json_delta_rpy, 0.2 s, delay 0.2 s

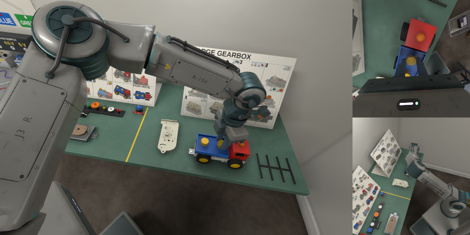R 602 -61 97, 0 0 -100, -57 -82 0, 27. Camera 266 -129 550, 51 42 -75, 67 -74 5

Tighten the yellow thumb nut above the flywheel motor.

{"arm": {"rotation": {"roll": 0.0, "pitch": 0.0, "yaw": 0.9}, "grip": 0.34}}
